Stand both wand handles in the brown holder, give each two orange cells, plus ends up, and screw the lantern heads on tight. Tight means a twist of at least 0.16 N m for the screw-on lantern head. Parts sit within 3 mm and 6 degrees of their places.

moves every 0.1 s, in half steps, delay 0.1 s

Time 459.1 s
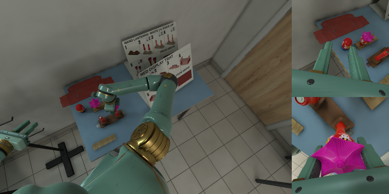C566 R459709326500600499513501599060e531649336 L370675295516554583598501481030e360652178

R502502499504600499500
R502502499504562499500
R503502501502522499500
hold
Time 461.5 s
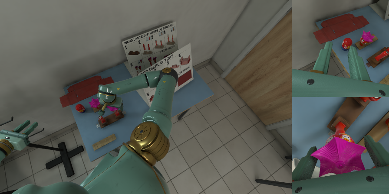C566 R459709326500600500400500509083e530642339 L370675295516554583598501481030e360652178

R502498499499396498500
R500500500500402500500
R500500500500438500500
R500498500500478500500
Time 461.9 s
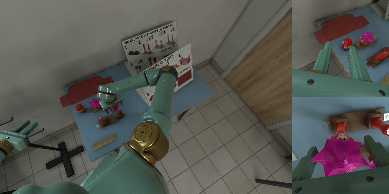C566 R459709326500600500422500438083e529639340 L370675295516554583598501481030e360652178

hold
hold
R502500499500500500460
R502500499500500500460
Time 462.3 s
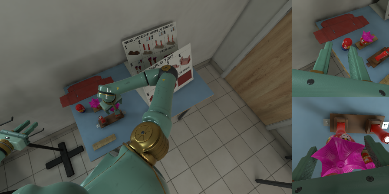C566 R459709327500600500428500430083e529639340 L370675295516554583598501481030e360652178

R501500497500500500460
R499500498500500500490
R499500498500506500490
R500500500498540501490
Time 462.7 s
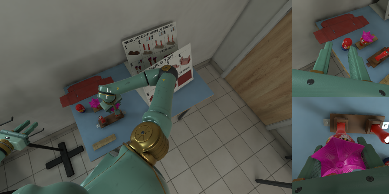C566 R459709326500600500428500430060e529639340 L370675295516554583598501480030e360652178

R500500500498578501500
R499500498500596500500
R499500498500598500500e505518494
R500500500501598502500
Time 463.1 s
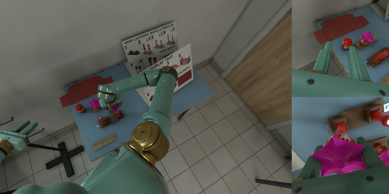C566 R459709327500600500404500471060e529640340 L370675295516554583598501480030e360652178

R500500500501598502500
R500500500501598502500
R500500500501598502500
R500502500503598501500
